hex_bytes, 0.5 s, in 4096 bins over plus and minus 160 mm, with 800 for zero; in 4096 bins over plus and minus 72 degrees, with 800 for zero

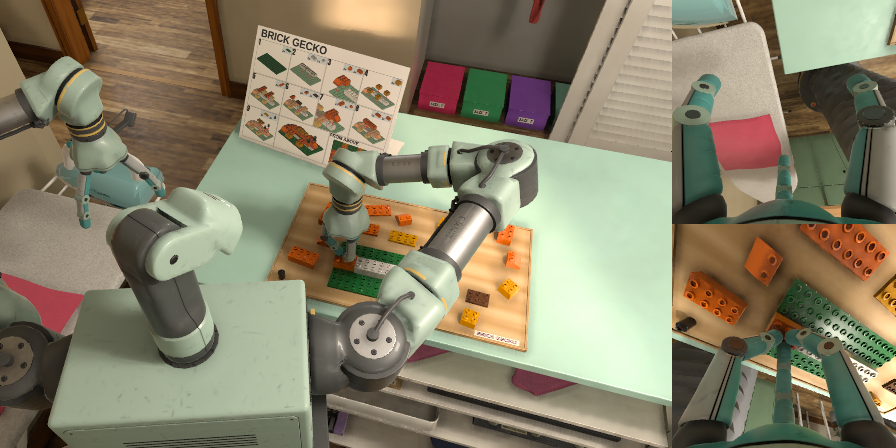R 33 911 701, 0 100 0, 97 0 -25, 5, tips 0 -11 146, 9 5 147, -9 5 147. L -410 735 702, 0 100 0, 100 0 7, 142, tips 0 82 147, 71 -41 147, -71 -41 147. Base. Camera 970, 1 76 65, 100 -2 0

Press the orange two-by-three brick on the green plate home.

7E68148F6800800800FFF8008307EF7B17DD7E68527D67E57F97FE7FD800800800000800800800800800800800800800800800800
